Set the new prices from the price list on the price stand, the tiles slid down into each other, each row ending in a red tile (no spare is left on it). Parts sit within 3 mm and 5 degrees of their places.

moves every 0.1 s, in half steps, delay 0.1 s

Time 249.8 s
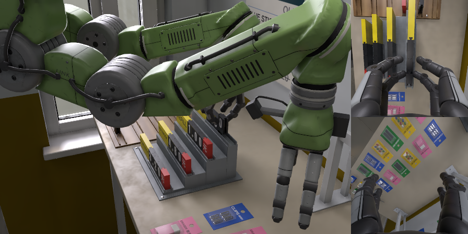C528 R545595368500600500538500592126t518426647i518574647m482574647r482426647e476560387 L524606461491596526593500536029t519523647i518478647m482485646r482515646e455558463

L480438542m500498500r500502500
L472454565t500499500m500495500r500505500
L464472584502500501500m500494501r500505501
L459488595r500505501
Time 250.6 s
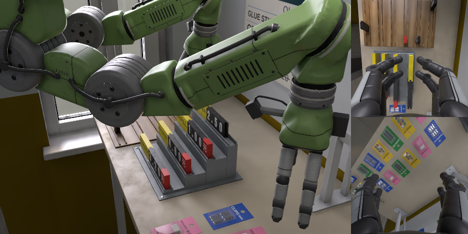C528 R545594368500600500538500592126t518426647i518574647m482574647r482426647e476560387 L510599494490596526594500535028t519522647i518478647m482478647r482522647e441559477

L457558572
L459570562
L460576553
L463580545
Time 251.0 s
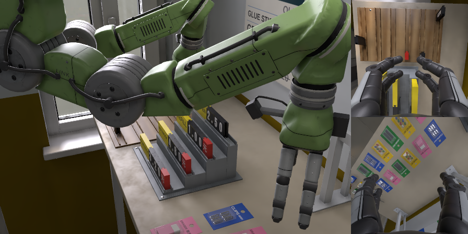C528 R545595368500600500538500592126t518426647i518574647m482574647r482426647e476560387 L501614508489596526594501535028t519522647i518478647m482478647r482522647e433570481

L470578538
L478562526
L487544516
L494524506
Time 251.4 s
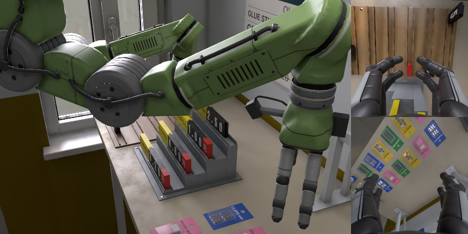C528 R545594368500600500538500592126t518426647i518574647m482574647r482426647e476560387 L497627513489596526594501535028t519522647i518478647m482478647r482522647e429576482

L496510502
hold
L497500501
hold
hold
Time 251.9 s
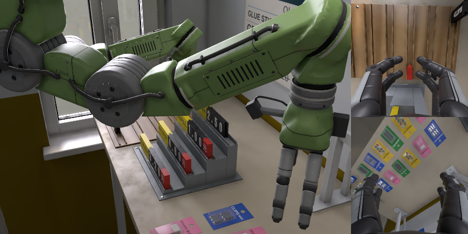C528 R545595368500600500538500592126t518426647i518574647m482574647r482426647e476560387 L497630514489596527594500535028t519522647i518478647m482478647r482522647e428577483

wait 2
L497514501503500499500t500497500i500503500m500503500r500498500
L498528499t500494498i500509497m500509497r500491497
L498530499t500498500i500502500m500502500r500498500
L497522501t500494498i500509497m500509497r500491497
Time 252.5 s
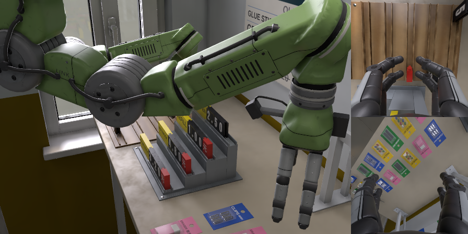C528 R545595368500600500538500592126t518426647i518574647m482574647r482426647e476560387 L497633514489595528594500535019t519518646i518483645m482483645r482517645e428579482

L497512501t500501501i500497501m500497501r500503501
Lt500502501
L496500499i500495502
Lm500498501r500502501
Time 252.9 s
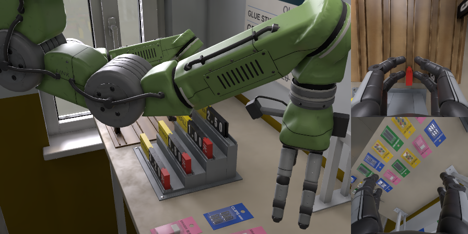C528 R545595368500600500538500592126t518426647i518574647m482574647r482426647e476560387 L497636514489595528594500535021t519519646i518482646m482482646r482518646e428579482

Lm500509501r500491501
Lm500515495r500485495
Lm500517493r500483493
Lm500516493r500484493
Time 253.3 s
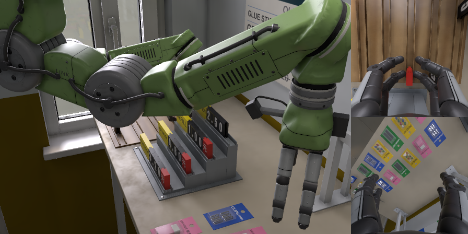C528 R545595368500600500538500592126t518426647i518574647m482574647r482426647e476560387 L497636514490595528594500535023t519519647i518480647m482487646r482513646e427579482

Lm500516492r500484492
hold
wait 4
L497494501
L497484501
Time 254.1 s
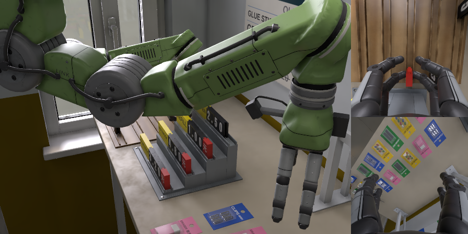C528 R545595368500600500538500592126t518426647i518574647m482574647r482426647e476560387 L497636514490595528594500535023t519519647i518480647m482488645r482512645e427579482

L498460499
L501436496
L505416484
L510406473
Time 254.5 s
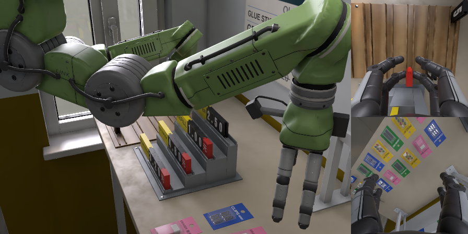C528 R545595368500600500538500592126t518426647i518574647m482574647r482426647e476560387 L497626513490596528594499535023t519519647i518480647m482488645r482512645e428575482

L518406459
L524412446
L530420436
L533430428
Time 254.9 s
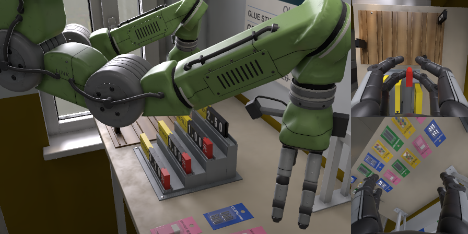C528 R545595368500600500538500592126t518426647i518574647m482574647r482426647e476560387 L502606503490595528594499535023t519519647i518480647m482488645r482512645e435564479

L536440423
L537450419
L538464413
L541478409
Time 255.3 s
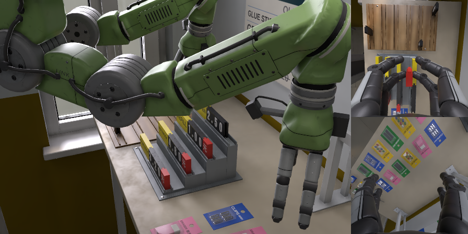C528 R545595368500600500538500592126t518426647i518574647m482574647r482426647e476560387 L509595488490595528594500535023t519519647i518480647m482488645r482512645e441556474

L543494409
L543506409
L542516410
L541520417
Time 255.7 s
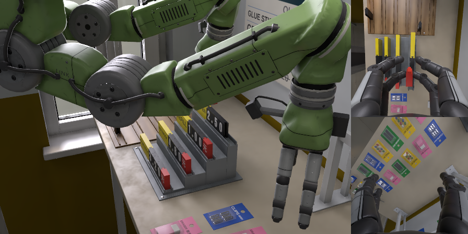C528 R545595368500600500538500592126t518426647i518574647m482574647r482426647e476560387 L520594466489595528593501536023t519519647i518480647m482488645r482512645e455551463

L531520434
L520516456
L508512477
L500506493
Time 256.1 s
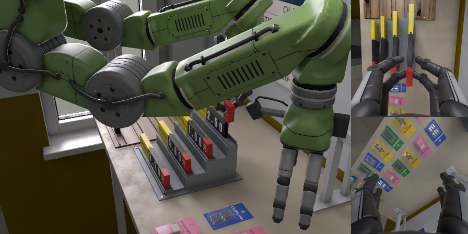C528 R546595368500600500538500592126t518426647i518574647m482574647r482426647e476560387 L527598453489595528593501536023t519519647i518480647m482488645r482512645e461551457

L497502501
L496500502
hold
hold
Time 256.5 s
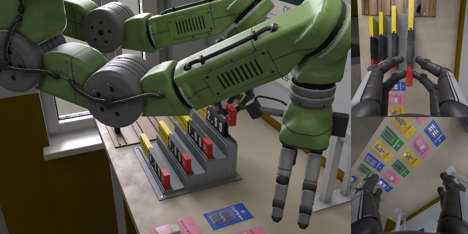C528 R545594368500600500538500592126t518426647i518574647m482574647r482426647e476560387 L527599452489595528594500535023t519519647i518480647m482488645r482512645e460552457

hold
L496500502498500499500
L494504506
L493506510497500498500
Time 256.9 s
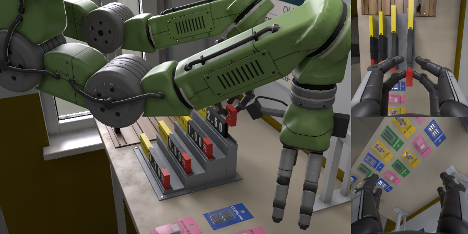C528 R545595368500600500538500592126t518426647i518574647m482574647r482426647e476560387 L527600452490596527594500535023t519519647i518480647m482488645r482512645e460553457

L493506510
L493506507497500501500
L494506506
L496504502e500498500
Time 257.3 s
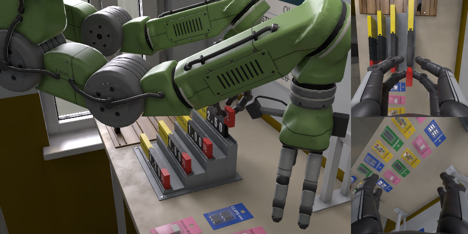C528 R545594368500600500538500592126t518426647i518574647m482574647r482426647e476560387 L526601454490596525594500535023t519519647i518480647m482488645r482512645e459554459

L497504501e500498500
L497504501e500500500
L496504502e500504500
L496504502e500504500
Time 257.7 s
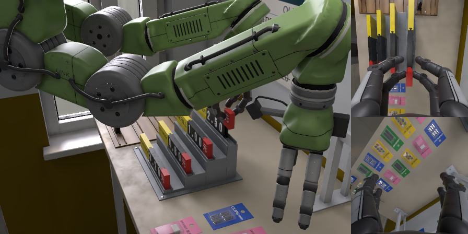C528 R545595368500600500538500592126t518426647i518574647m482574647r482426647e476560387 L526603454490596525594500535023t519519647i518480647m482488645r482512645e459555459

L496506502e499502502
L497508501e499502502
L497510501
L497510501
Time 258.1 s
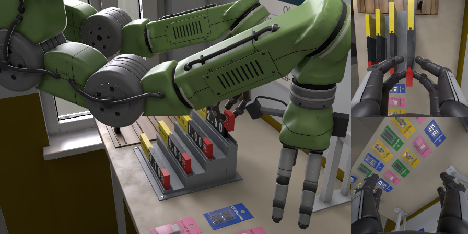C528 R545595368500600500538500592126t518426647i518574647m482574647r482426647e476560387 L526605454490596525594500535023t519519647i518480647m482488645r482512645e459555459

L497510501
L497510501499500497500
L496508499
L494510501
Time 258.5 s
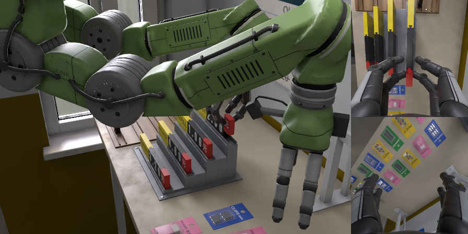C528 R545595368500600500538500592126t518426647i518574647m482574647r482426647e476560387 L527607454491596525594500535023t519519647i518480647m482488645r482512645e458557459

L496510502
L497508501
L497508501
L497510501
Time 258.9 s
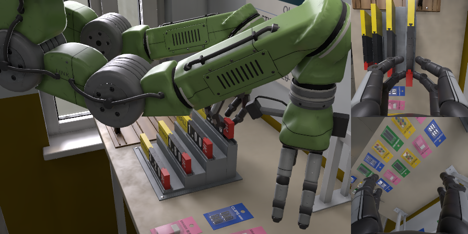C528 R545595368500600500538500592126t518426647i518574647m482574647r482426647e476560387 L526609454491596525594500535023t519519647i518480647m482488645r482512645e458558459

L497510501
L496510499
L496510499
L496506502
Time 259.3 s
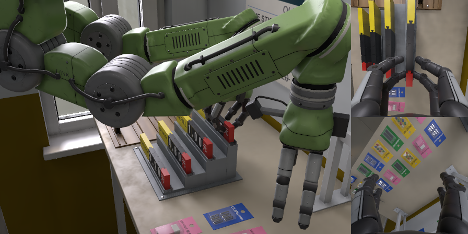C528 R545595368500600500538500592126t518426647i518574647m482574647r482426647e476560387 L526612454491596525594500535023t519519647i518480647m482488645r482512645e458559459

L496502502
hold
hold
Lm500508497r500492497
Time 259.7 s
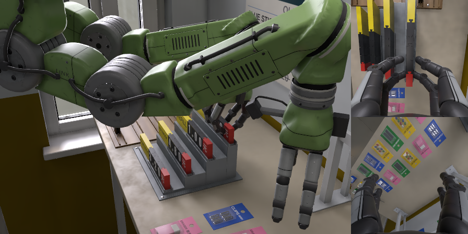C528 R545595368500600500538500592126t518426647i518574647m482574647r482426647e476560387 L526613454491596525594500535023t519519647i518480647m482488645r482513645e458560459

Lm500500501r500499500
L497494501t500501500i500499500m500499500r500501500
L496484502t500502500i500498500m500499500r500501500
L495458504t500503500i500497500m500498499r500502500
L495432508i500497500
L487422527i500499500
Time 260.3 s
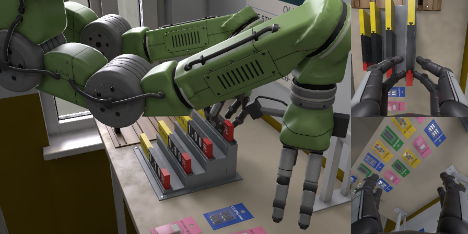C528 R545595368500600500538500592126t518426647i518574647m482574647r482426647e476560387 L526607455491596525594499535027t519522647i518478647m482485645r482515645e458556460

L478424552m500495501r500504500
L468440575m500494502r500505501
L463460593r500505501
L460478601502500504500m500497501
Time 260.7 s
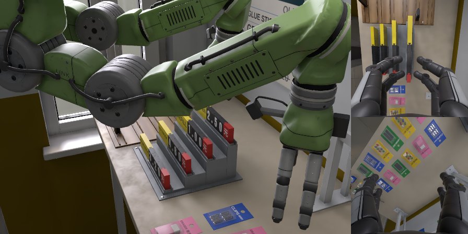C528 R545595368500600500538500592126t518426647i518574647m482574647r482426647e476560387 L521593467492597525594499535029t519522647i518478647m482480646r482519646e452551467

L459490602
L459496602m500499500r500502500
L457498601m500499500
L455498602
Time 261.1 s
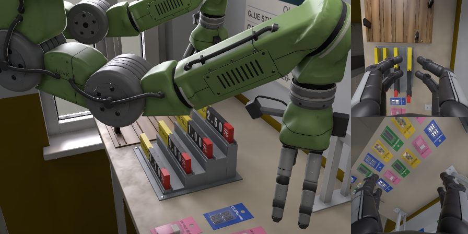C528 R545595368500600500538500592126t518426647i518574647m482574647r482426647e476560387 L513591489491596525594500535029t519522647i518478647m482478646r482522646e444552476

L450500598
L436504590
L424506579504500501500
L409510558
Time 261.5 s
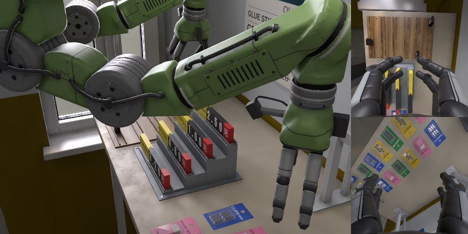C528 R545595368500600500538500592126t518426647i518574647m482574647r482426647e476560387 L502592509491596525594500535029t519522647i518478647m482478647r482523646e433556482

L400514535
L395516510e408512487
L393518492e403514479
L392522482
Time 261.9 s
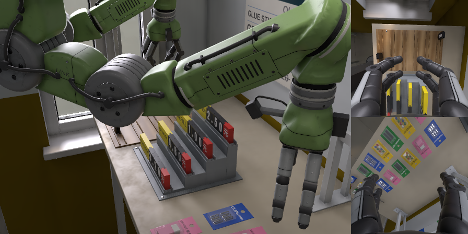C528 R545594368500600500538500592126t518426647i518574647m482574647r482426647e476559387 L481594515492596527594499535029t519522647i518478647m482478647r482523646e412560480

L399524479
L420520483
L443518489
L466514494
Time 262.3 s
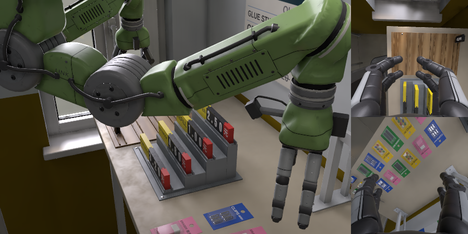C528 R545594368500600500538500592126t518426647i518574647m482574647r482426647e476560387 L462599511492596527594498535029t519522647i518478647m482478647r482523646e395564476

L485510497501500503500
hold
hold
hold
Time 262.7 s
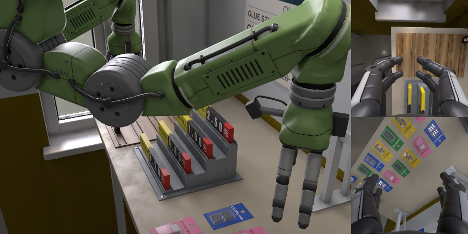C528 R545594368500600500538500592126t518426647i518574647m482574647r482426647e476560387 L459601511490596527594500535029t519522647i518478647m482478647r482523646e393564476

hold
hold
hold
hold
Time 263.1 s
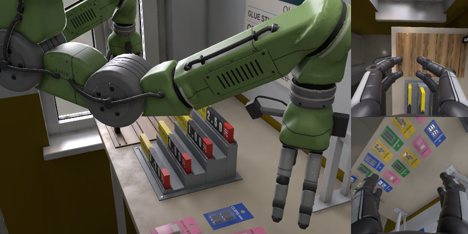C528 R545594368500600500538500592126t518426647i518574647m482574647r482426647e476560387 L459601511490596527594500535029t519522647i518478647m482478647r482523646e394564476

hold
hold
hold
hold
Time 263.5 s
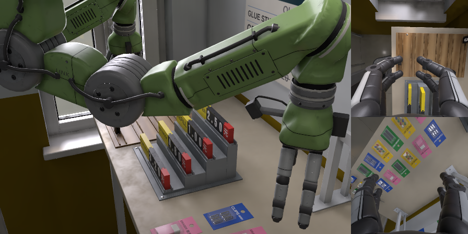C528 R545595368500600500538500592126t518426647i518574647m482574647r482426647e476560387 L459601511490596527594500535029t519522647i518478647m482478647r482523646e394564476

done
